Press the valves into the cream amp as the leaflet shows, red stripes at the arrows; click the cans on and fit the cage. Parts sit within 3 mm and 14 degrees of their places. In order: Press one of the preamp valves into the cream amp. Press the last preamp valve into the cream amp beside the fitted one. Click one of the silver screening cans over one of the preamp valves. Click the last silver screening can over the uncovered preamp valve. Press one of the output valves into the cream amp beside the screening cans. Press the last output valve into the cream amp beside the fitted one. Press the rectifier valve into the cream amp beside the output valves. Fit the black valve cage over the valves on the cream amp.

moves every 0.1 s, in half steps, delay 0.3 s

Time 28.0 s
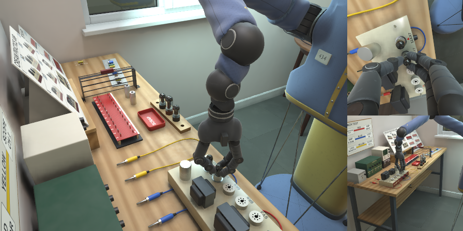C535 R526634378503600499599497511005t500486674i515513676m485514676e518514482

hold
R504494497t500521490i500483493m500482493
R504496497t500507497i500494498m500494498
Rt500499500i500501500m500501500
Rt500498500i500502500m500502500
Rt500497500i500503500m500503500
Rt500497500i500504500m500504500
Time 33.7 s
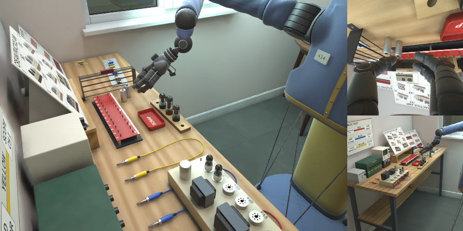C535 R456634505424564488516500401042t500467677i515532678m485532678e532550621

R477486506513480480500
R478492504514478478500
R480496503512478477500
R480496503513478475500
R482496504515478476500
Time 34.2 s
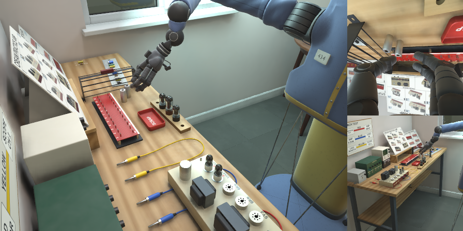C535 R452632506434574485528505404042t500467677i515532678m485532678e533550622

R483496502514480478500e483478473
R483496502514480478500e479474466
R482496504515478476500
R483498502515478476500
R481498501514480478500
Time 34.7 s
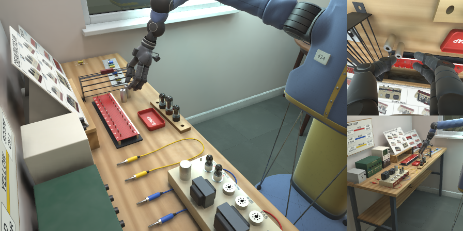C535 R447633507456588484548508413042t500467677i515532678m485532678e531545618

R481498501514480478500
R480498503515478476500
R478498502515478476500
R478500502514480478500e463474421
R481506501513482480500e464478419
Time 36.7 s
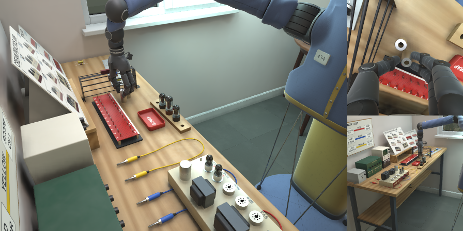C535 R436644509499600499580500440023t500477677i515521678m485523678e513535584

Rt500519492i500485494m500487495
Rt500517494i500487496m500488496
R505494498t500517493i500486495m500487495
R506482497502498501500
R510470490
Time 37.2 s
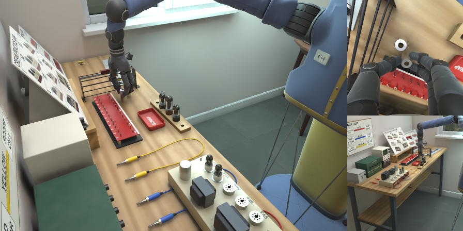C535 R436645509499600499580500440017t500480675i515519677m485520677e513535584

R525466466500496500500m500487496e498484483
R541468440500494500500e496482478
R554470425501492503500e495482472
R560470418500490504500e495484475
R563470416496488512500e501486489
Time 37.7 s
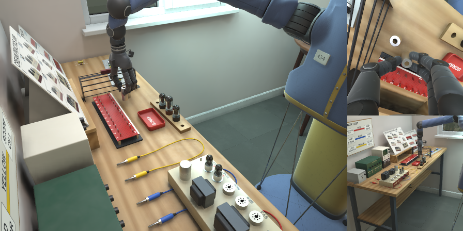C535 R440639504499600499581501442016t500481675i515519678m485520677e513532583

R566470415493488521500t500517493i500485495m500486495e505488503
R567472418492486528500t500518492i500484494m500485494e507490508
R565472417490484531500t500519492i500483494e506490506
R563474416487484532500i500484494e504492502
R564476419488484530500t500518492e500494496
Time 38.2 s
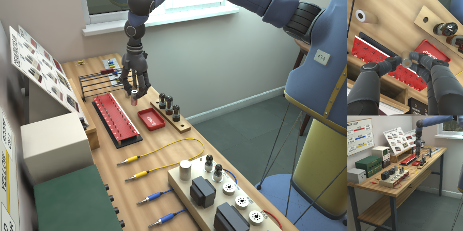C535 R455632481486599497586511451016t500481675i515519678m485520677e513527579

R564478419487484529500e498494490
R565478417485482528500e497494480
R565476417488482523500e493492471
R563476416491482518500e490490459
R562476413498482504500e490482442
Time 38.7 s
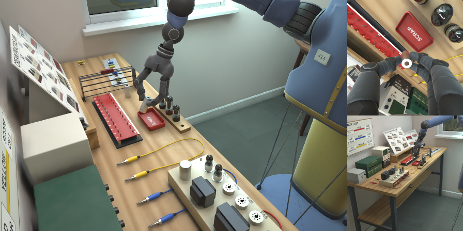C535 R472626458459590483586532462016t500481675i515519678m485520677e514522577

R560476414507482488500e491474427
R559476411514482478500e491472416
R559476411516482474500e494472406
R560476414520484472500e498472397
R559476416520484472500e500478389
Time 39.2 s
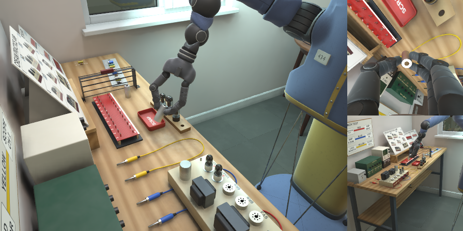C535 R486621437457587474589537474016t500481675i515519678m485520677e512515561

R559478411521484473500e502482381
R556480412520484475500e509486373
R559482411521486477500e516488368
R562482409519486481500e526486367
R563486411513486489500e542466379
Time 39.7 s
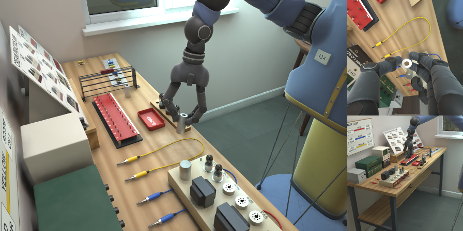C535 R504615411486598488599513495016t500481675i515519678m485520677e512507530

R562488413506488494500e544468397
R558492422501490498500e531488417
R549504433500492500500e519506431
R534514453e509514450
R521520470498498499500e500518470
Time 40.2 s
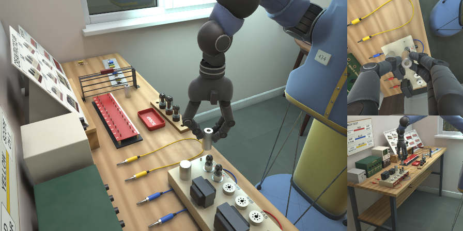C535 R521611387499600500600500509016t500481675i515519678m485520677e521499496

R511512488e497514489
hold
R504498502499500502500
hold
hold
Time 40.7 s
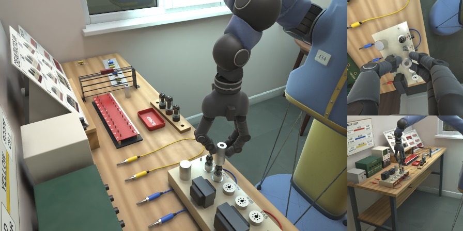C535 R527615377500600500599500512016t500481675i515519678m485520677e524501484

R501506498499500497500
R503514499
R502520501500500496500
R503524499
R503530499
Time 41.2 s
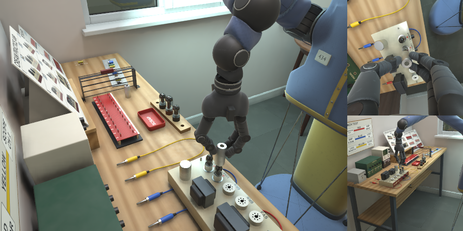C535 R527616378500600499599500512016t500481675i515519678m485520677e524502485

R504534500
R503532499
R503526499
R503518499
R503512499
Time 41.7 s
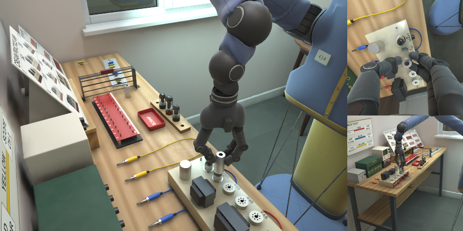C535 R527625378502600500599498512016t500481675i515519678m485520677e521507484

hold
hold
hold
R503508499t500525488i500478491m500479492
R503518499t500527486i500477490m500478490
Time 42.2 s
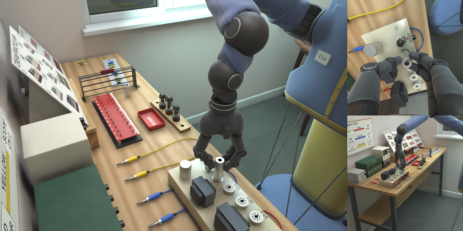C535 R527629378502600500599498512016t500481675i515519678m485520677e519510483

R503520499t500528486i500476490m500477490
R503518499
R504524500
R504530500e496516491
R505528498
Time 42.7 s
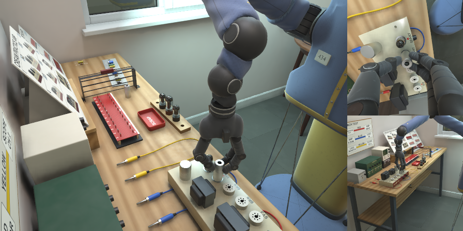C535 R527632378502600499599498512015t500481675i515518677m485519677e518512483

Rt500529485m500479492
hold
R504518500
hold
R504510500
R504502500
R504498500
R504492500
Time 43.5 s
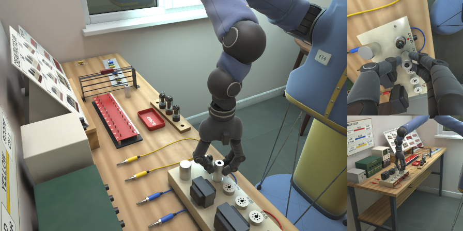C535 R527633378502600499599498512014t500481675i515518677m485518676e518513482

hold
hold
Rt500522490i500482493m500483494
R505496498t500508497i500494498m500494498
Rt500499500i500501500m500501500
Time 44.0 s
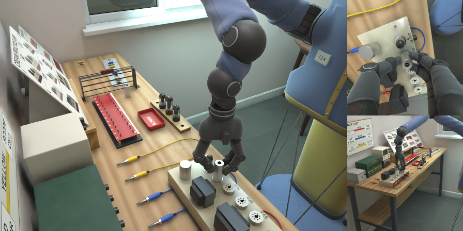C535 R527633378502600500599498512015t500481675i515518677m485519676e519512482

Rt500498500i500502500m500502500
R503498499t500498499i500504500m500504500
Rt500497499i500504500m500504500
Rt500490500i500513500m500512501
Rt500489501i500511500m500510501
Rt500492501i500508500
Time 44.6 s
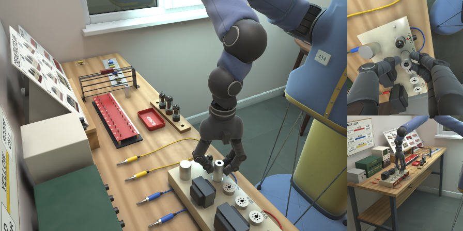C535 R527633378502600499599498512022t500477675i515521678m485521677e519512482

hold
R503486499
R503468499
R499456506499502502500t500502500i500499500m500499500
R492452519498506504500t500500501i500500501m500500501
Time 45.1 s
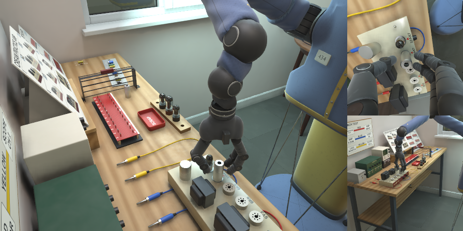C535 R527633378502600499599498512042t500467676i515532678m485532678e519512482

R479456543495512504500t500502500i500498500m500498500
R463466569494518508500t500499500i500500501m500500501e482482584
R455478585493524510500e479486598
R452486590492528511500i500501500m500501500e479494602
R454490586492530511500e483502600
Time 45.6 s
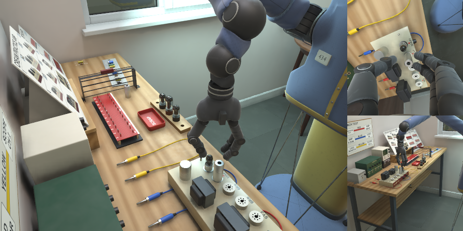C535 R523622385499600497600501506041t500468676i515531678m485531678e519507491

R456492583491530513500e486504594
R457496581491532513500e488506594
R459496580491532513500e492506587
R461498577490532515500e496508580
R462498571490532515500
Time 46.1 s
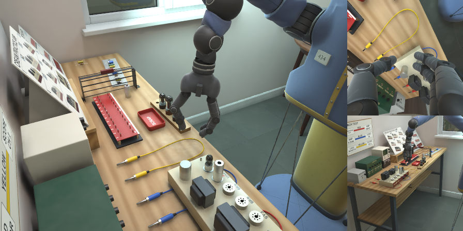C535 R509619408486598489597512478043t500467676i515532678m485532678e514504519

R463502569491532513500
R463502569491532513500
R464502567492532514500e502508556
R464502567492532516500e505504555
R466502563490532515500e504510552
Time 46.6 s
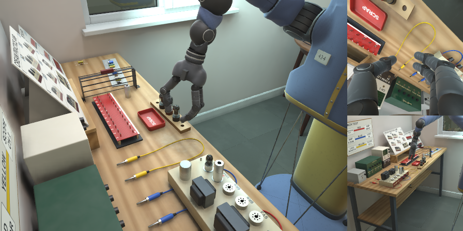C535 R499619427471595486585518451043t500467676i515532678m485532678e513506541

R467502566490532515500e501514548
R467504566491532513500e501514544
R466504563491532513500e502514539
R466506563492532516500e502514535
R464504563492532516500e501514532
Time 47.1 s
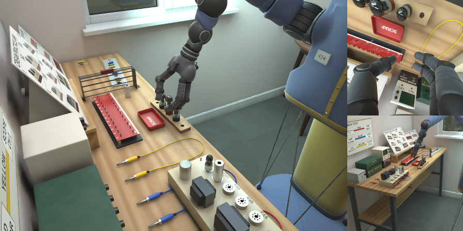C535 R487620448454588489561522424043t500467676i515532678m485532678e514508556

R465504565491532513500e504510531
R464504567491532513500e513488523
R464506567490532515500e516484517
R464506567490532515500e508500520
R461508572492532514500e499516527
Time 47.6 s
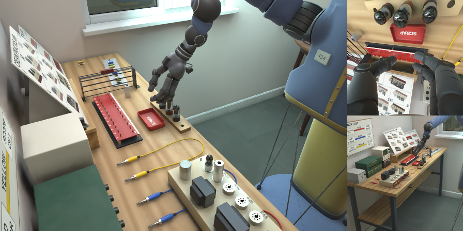C535 R476623466441581496532519407043t500467676i515532678m485532678e516511566

R459510576492532514500e497522528
R458512579490532515500e499524531
R455512580490532515500e498526533
R454512582491530513500e499532536
R455516585492528514500e499534540
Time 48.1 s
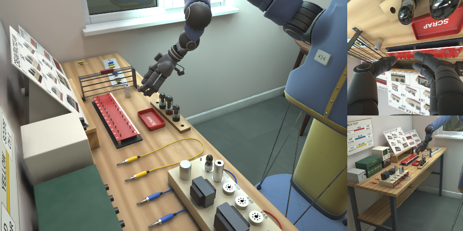C535 R466625485432573507504513401043t500467676i515532678m485532678e518510572

R458516578493524512500e500534538
R461516568495520509500e501532537
R469516554496516507500e500528530
R479516534497510505500
R492510516498506504500
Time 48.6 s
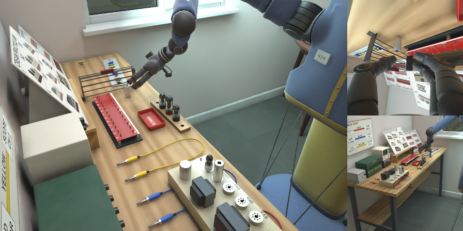C535 R451630510427566520475502403043t500467676i515532678m485532678e519517582

hold
R503496499
hold
hold
R499504502
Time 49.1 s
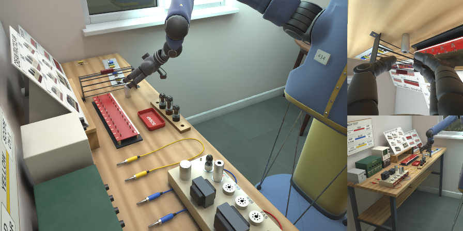C535 R447633516427564524468499405043t500467676i515532678m485532678e519521586

R494516503502500501500
R489526503
R489532503
R490534506
R488532505500500500500t500501500i500498500m500498500e492520498
R491530504t500509500i500490500m500490500e493516496
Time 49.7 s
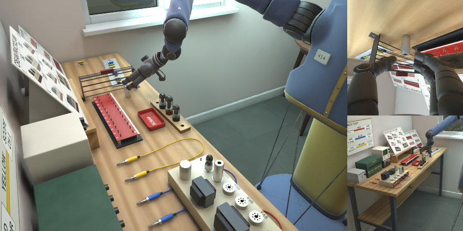C535 R445637517427564525468500405043t500467676i515532678m485532678e517524586

R493522501t500511500i500488500m500488500e494522503
R497512501t500511500i500489500m500489500
Rt500502499i500498499m500498499
Rt500504498i500496498m500497498
Rt500508497i500494497m500494497
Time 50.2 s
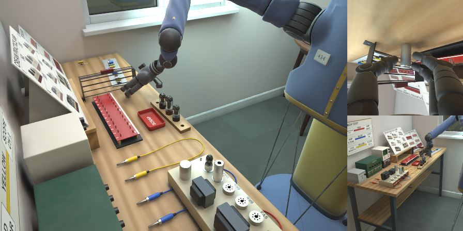C535 R442646519427564525468500405034t500471676i515527678m485527678e515528585

Ri500493498
hold
hold
R504484497t500507498m500494499
R505468496500498500500
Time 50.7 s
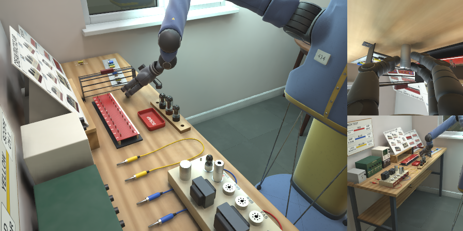C535 R442647519427564525468500405022t500477676i515522677m485521677e515529585

R517456477500492500500i500493498
R532450453502484501500e511480506
R546454431502476501500e508478498
R552462419501472498500e508482502
R556468417501468498500e507492508
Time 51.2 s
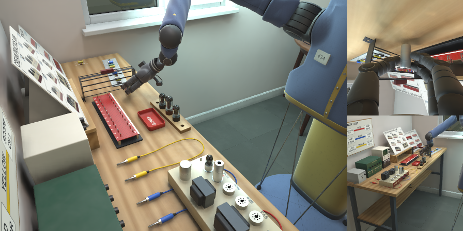C535 R443642517427564523470500404022t500477676i515521678m485521678e517527587

R557472415500464500500e507510522
R555476418500462500500e504540543
R554480420500462500500e501558553
R551482425498462499500e504568556
R551482425499460497500
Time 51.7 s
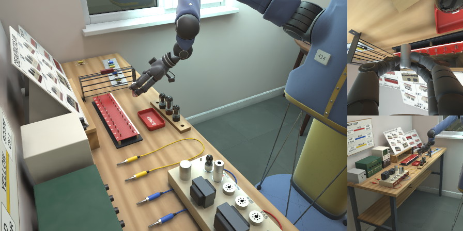C535 R456632495423564503497501400022t500477676i515521678m485521678e518522586

R549484429498460499500
R548484428498460499500
R546484431500460500500e512532541
R545484433500460500500e513528539
R546486431498460499500e511532535
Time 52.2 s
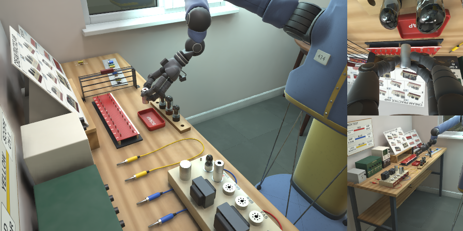C535 R470628474427565476532502405021t500477676i515521678m485521678e519533595

R546488431498460499500e508532532
R543488432498460499500e506528523
R543486432498460499500e501528514
R544486431499460497500e498520508
R544488431499460497500e494516499
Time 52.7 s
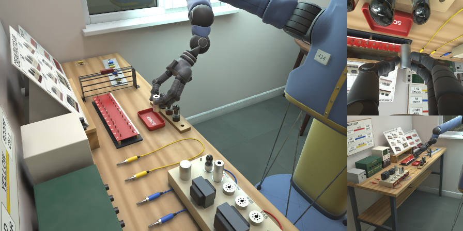C535 R482625455440565453563502423021t500477676i515521678m485521678e520537600

R545488429498460499500e490514488
R546488427498460499500e487510482
R547486425498462499500e483508473
R549486422498460499500e480504462
R548486419500462500500e476502455
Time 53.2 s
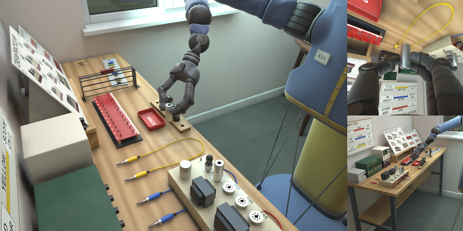C535 R494622436462566435587502450021t500477676i515521678m485521678e518539596

R551486414500462500500e473498440
R553486410501462498500e472494433
R555486409499464497500e474492425
R553486413498470499500e476494426
R548486423500476500500e480496428
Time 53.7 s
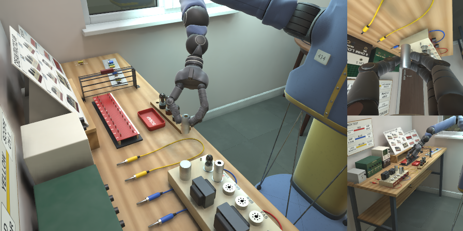C535 R507619414487567427599502484021t500477676i515521678m485521678e511537582

R539494439500482500500e484500441
R527502458500488500500e488506459
R514502478498494499500e493510478
R508498493
hold
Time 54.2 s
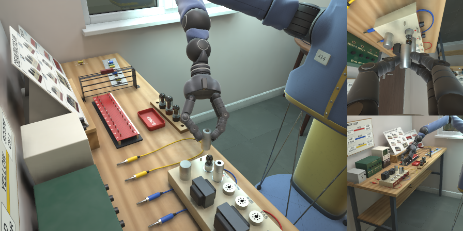C535 R519616394506567426600501509021t500477676i515521678m485521678e505533561

hold
R502508496
R503520495503500499500
R505530496
R504536497t500508497m500493498
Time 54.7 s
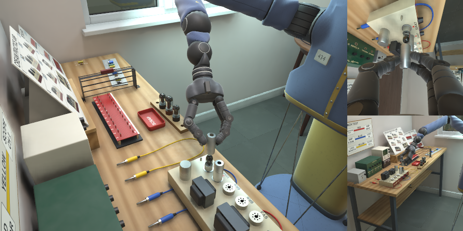C535 R522617390509567426599501513021t500477676i515521678m485521678e504534558

R503538499e492524498
R502534501e495520497
R503526499
R504520500
R503508499
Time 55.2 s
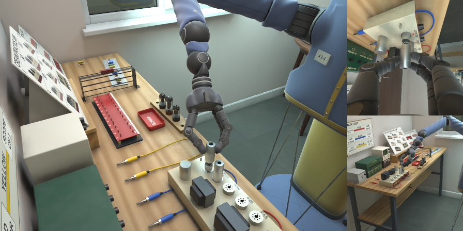C535 R522626389509567427599500513021t500477676i515521678m485521678e502538556

R503500499
hold
hold
R504506497t500511496i500491497m500491497
R502514496t500521492i500484495m500484494
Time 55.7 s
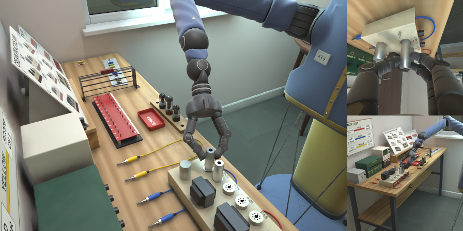C535 R522631389509567427599500513021t500477676i515521678m485521678e502541555

R502518496t500529486i500477491m500476490
R504518497t500529486i500477491
R505518496t500529486i500476490m500476490
R505522496
R506522494
